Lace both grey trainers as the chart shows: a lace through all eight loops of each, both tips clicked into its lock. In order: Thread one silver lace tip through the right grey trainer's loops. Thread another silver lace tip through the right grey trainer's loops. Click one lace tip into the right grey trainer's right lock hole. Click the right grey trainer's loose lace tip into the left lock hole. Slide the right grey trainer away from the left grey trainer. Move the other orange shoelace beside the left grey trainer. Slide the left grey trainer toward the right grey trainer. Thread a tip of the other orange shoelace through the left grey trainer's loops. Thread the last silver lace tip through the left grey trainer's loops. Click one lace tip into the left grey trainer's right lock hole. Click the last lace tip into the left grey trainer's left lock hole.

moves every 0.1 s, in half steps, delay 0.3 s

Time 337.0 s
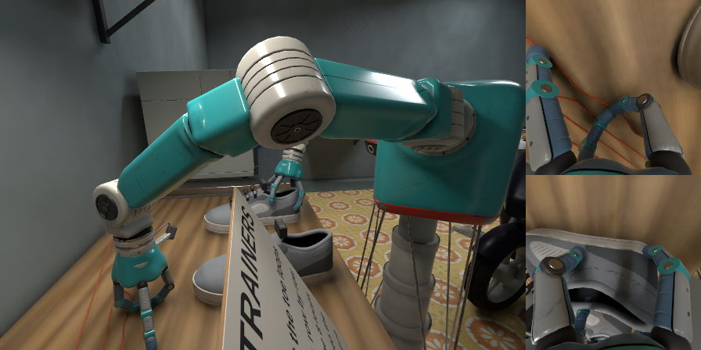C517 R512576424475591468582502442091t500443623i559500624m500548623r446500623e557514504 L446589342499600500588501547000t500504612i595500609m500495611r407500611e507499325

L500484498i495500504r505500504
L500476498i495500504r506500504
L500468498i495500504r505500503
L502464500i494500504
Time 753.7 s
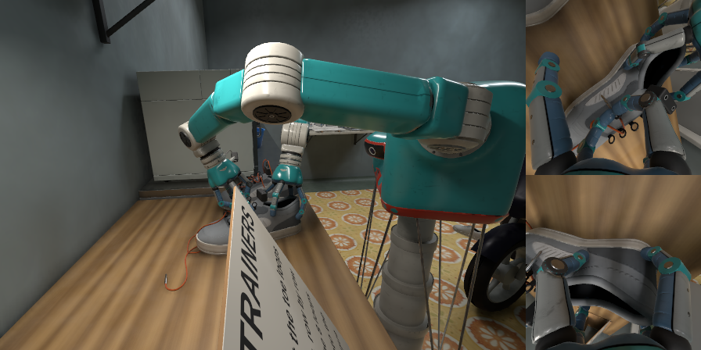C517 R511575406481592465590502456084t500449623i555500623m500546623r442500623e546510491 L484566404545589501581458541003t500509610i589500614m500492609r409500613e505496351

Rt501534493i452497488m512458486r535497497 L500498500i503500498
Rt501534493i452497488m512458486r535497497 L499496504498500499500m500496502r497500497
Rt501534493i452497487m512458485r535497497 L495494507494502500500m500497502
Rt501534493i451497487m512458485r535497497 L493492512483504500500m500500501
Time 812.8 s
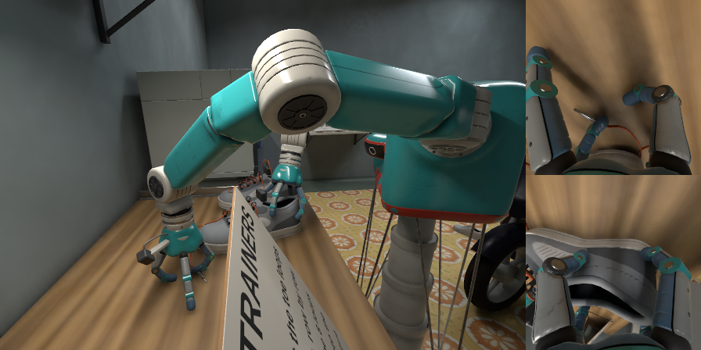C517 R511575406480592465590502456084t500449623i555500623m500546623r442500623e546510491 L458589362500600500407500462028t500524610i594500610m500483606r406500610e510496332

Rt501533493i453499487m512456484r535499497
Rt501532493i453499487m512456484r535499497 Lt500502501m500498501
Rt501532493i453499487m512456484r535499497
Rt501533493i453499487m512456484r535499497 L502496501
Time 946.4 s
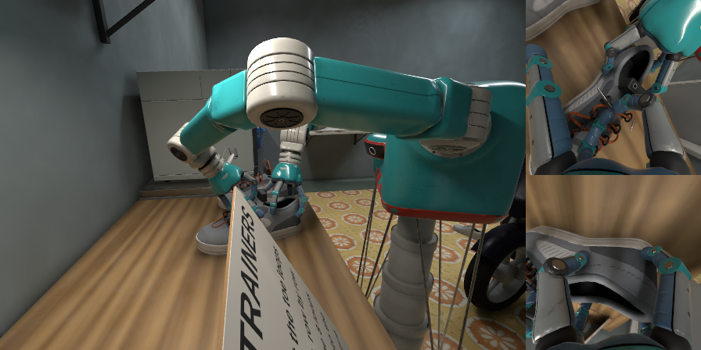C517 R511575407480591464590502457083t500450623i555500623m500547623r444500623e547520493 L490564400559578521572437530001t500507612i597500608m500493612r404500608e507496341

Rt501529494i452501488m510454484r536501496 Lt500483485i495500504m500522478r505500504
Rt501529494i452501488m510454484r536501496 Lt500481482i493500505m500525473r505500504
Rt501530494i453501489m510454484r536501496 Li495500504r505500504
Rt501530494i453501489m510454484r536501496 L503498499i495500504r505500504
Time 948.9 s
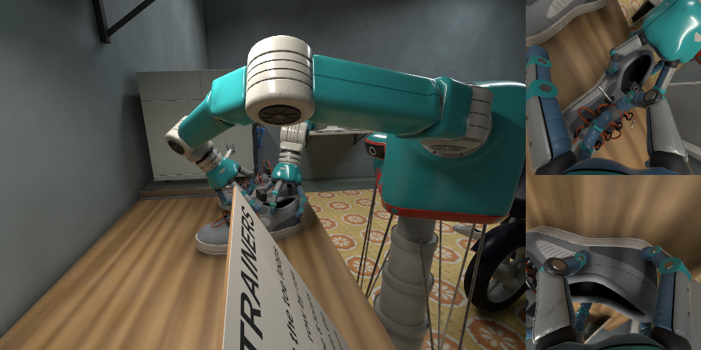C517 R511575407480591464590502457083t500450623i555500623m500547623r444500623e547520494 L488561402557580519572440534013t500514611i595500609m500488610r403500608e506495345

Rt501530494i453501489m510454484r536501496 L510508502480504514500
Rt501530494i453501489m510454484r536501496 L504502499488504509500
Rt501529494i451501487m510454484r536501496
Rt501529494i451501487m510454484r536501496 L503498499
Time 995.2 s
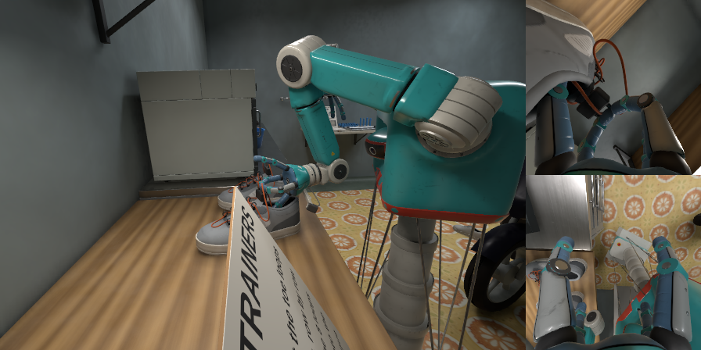C517 R557521496500600498578499438126t500427623i573500623m500573623r427500623e590486559 L498554398409509461540500408000t500506611i576500622m500493611r424500622e523482407

hold
L503496499
hold
hold
hold
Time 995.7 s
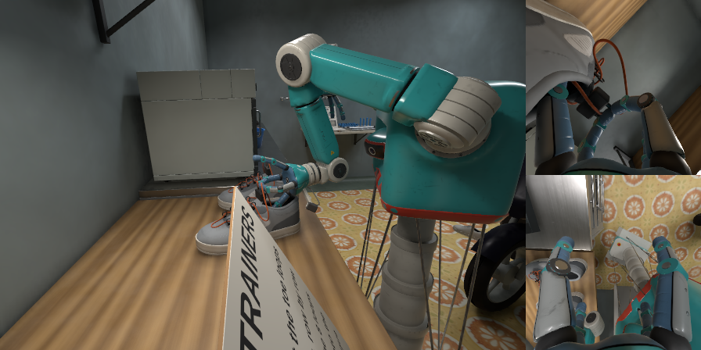C517 R557521496500600498578499438126t500427623i573500623m500573623r427500623e590486559 L498554398409510460540500408000t500506611i576500622m500493611r424500622e523481406

L502500501
L502502501t500483483
Lt500488488i504500498m500519481r495500497
Lt500498495i513500493m500506493r489500493
Lt500506499i514500492m500495499r484500489
Lt500507500i510500494m500493500r488500492
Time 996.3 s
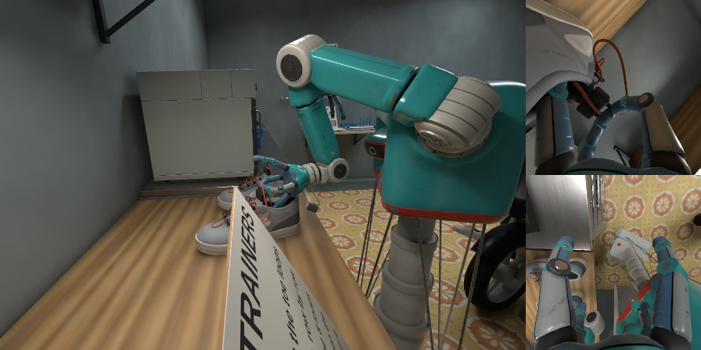C517 R557521496500600498578499438126t500427623i573500623m500573623r427500623e590486559 L498554398409510460540500408000t500506611i576500622m500493611r423500622e523481407

Lt500507501i507500495m500492501r492500494
Lt500503501i507500494m500492502r495500497
Li508500493m500493503r496500497
L501498498i509500492m500493504
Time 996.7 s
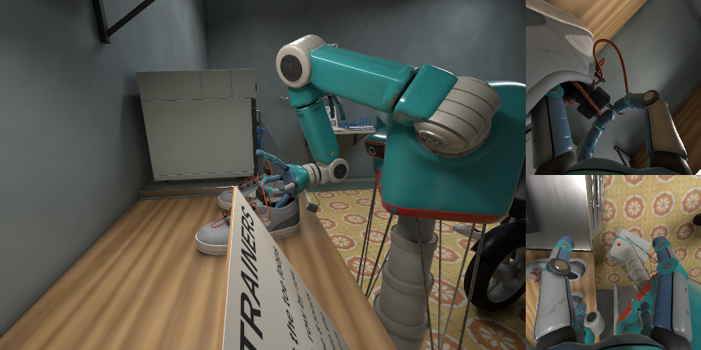C517 R557521496500600498578499438126t500427623i573500623m500573623r427500623e590486559 L498554398409510460540500408007t500512610i589500615m500491609r409500612e523481407

L504496499t500499500
L509492503i506500494m500495504
L516480508
L524468511i502500498
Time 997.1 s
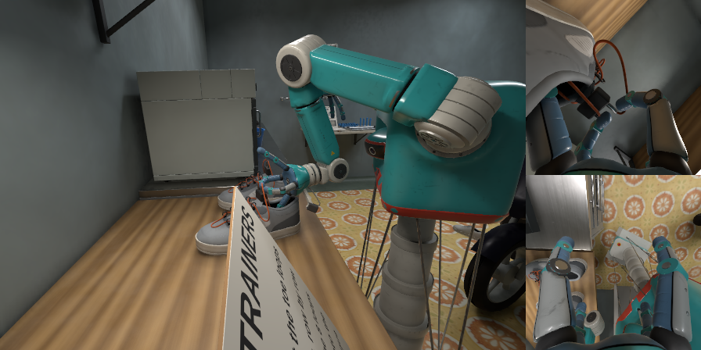C517 R557521496500600498578499438126t500427623i573500623m500573623r427500623e590486559 L498554398409510460540500408014t500513611i599500606m500486610r404500609e523481407

L526458510i498500503m500502499
L523454508i495500505m500504498
L515462505
L509474503i497500503
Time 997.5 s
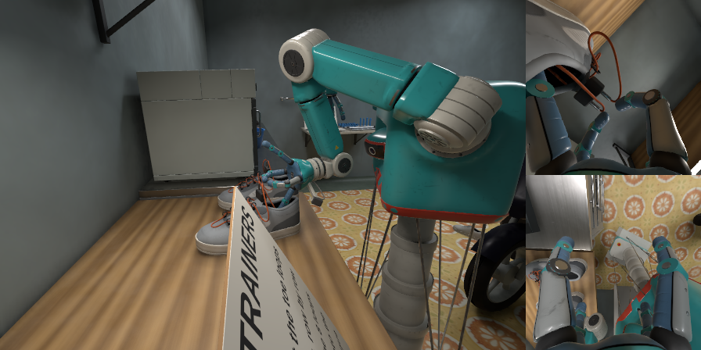C517 R557521496500600498578499438126t500427623i573500623m500573623r427500623e590486559 L502548400409510460540500408017t500513611i601500603m500483613r404500609e526476407

L506486502
hold
hold
hold
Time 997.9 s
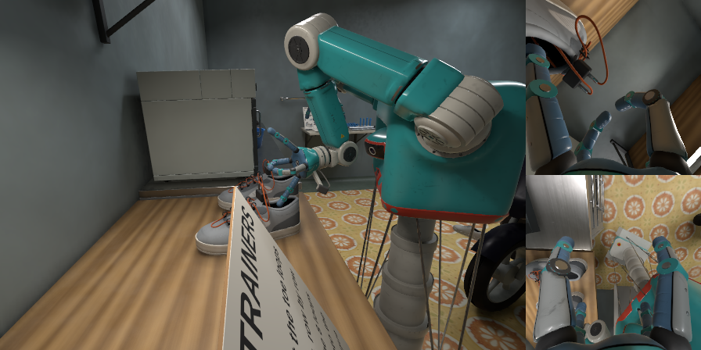C517 R557521496500600498578499438126t500427623i573500623m500573623r427500623e590486559 L504543401409510460540500408013t500513611i597500608m500486611r404500609e528471406

hold
hold
hold
hold
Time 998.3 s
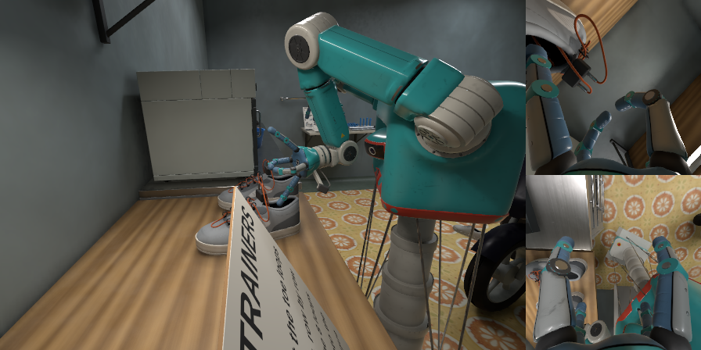C517 R557521496500600498578499438126t500427623i573500623m500573623r427500623e590486559 L504543401409510460540500408013t500513611i596500608m500487611r404500609e528471406

hold
hold
L499484497505494498500e511476493
L493468495513486494500t500505500m500496500e524446481
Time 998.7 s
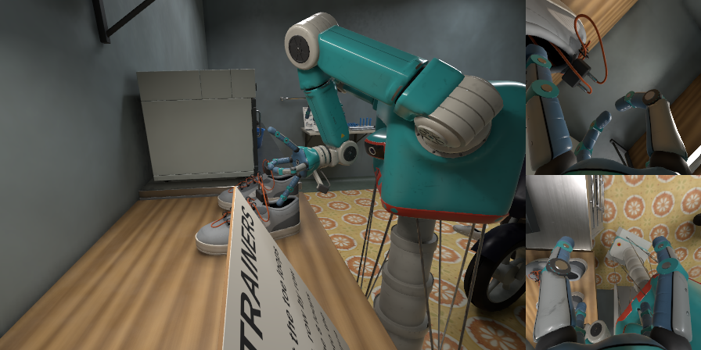C517 R557521496500600498578499438126t500427623i573500623m500573623r427500623e590486559 L504543401409510460540500408013t500513611i596500608m500487611r404500609e528471406

L485454495528472487500t500509500m500492500e520424445
L477450492544460478500e501424403
L471460487560450470500e482440368
L466474481570444466500e472466354
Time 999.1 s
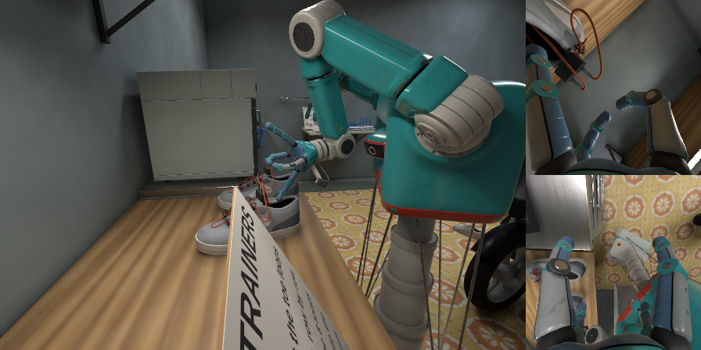C517 R557521496500600498578499438126t500427623i573500623m500573623r427500623e590485559 L503538400414519452550507413021t500517611i596500608m500484611r404500609e532462400

L464480481574442465500
L467482480574444467500
L466484477574444465500
L466484477574444465500
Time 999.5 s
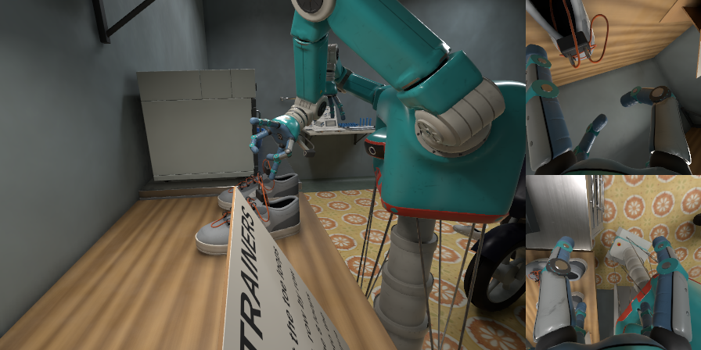C517 R557521496500600498578499438126t500427623i573500623m500573623r427500623e590486559 L498533397441558443578524443030t500522611i596500608m500479611r404500609e528453379

L466486477572444466500e498536382
L471488479564450470500e504538401
L480490484549462477500e504532429
L487494489533476486500
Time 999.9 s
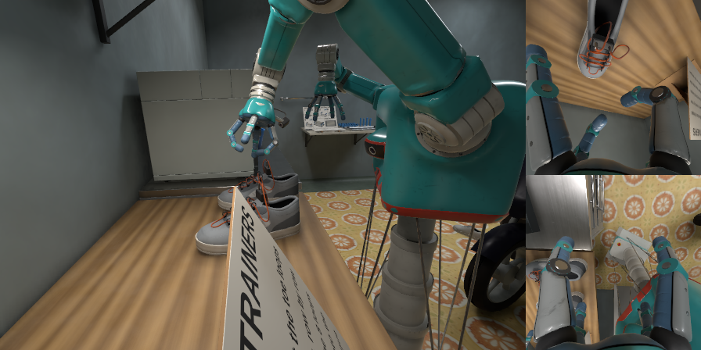C517 R557521496500600498578499438126t500427623i573500623m500573623r427500623e590485559 L491531394481593470598518494030t500522611i596500608m500479611r404500609e524457348

L493496495515488495500
hold
L502498501500500500500
hold
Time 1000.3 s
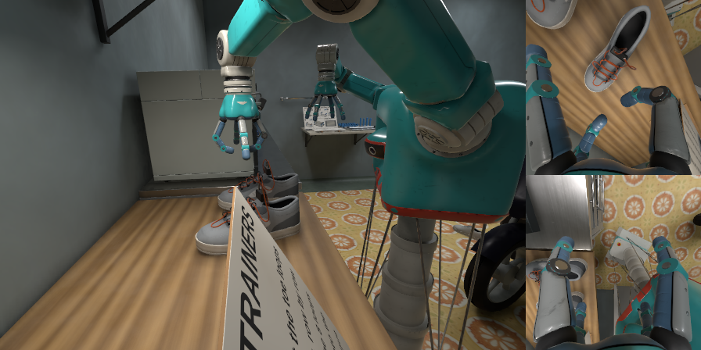C517 R557521496500600498578499438126t500427623i573500623m500573623r427500623e590485559 L487529392500600499598501521030t500522611i596500608m500479611r404500609e525464332

hold
hold
hold
hold
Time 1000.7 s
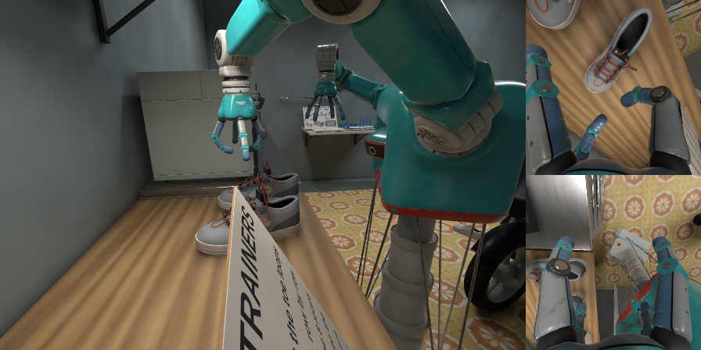C517 R557521496500600498578499438126t500427623i573500623m500573623r427500623e590485559 L487529392500600500598500522030t500522611i596500608m500479611r404500609e525464332

hold
hold
hold
hold
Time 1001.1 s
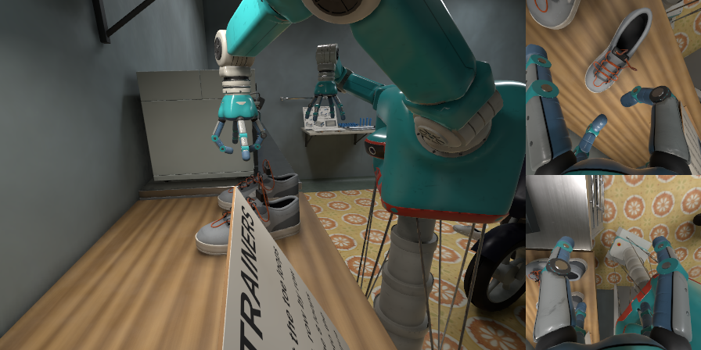C517 R557521496500600498578499438126t500427623i573500623m500573623r427500623e590485559 L487529392500600500598500522030t500522611i596500608m500479611r404500609e525464332

hold
hold
hold
hold
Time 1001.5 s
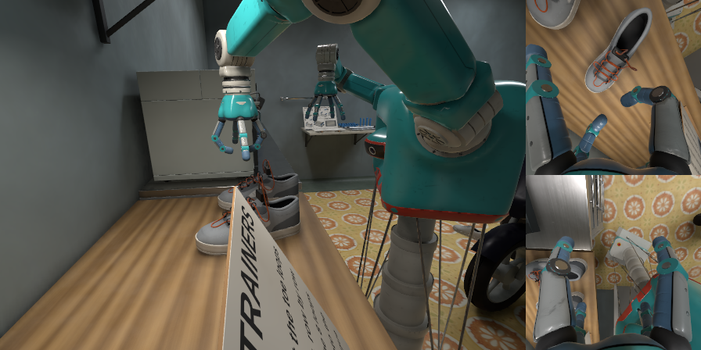C517 R557521496500600498578499438126t500427623i573500623m500573623r427500623e590485559 L487529392500600500598500522030t500522611i596500608m500479611r404500609e525464332

done
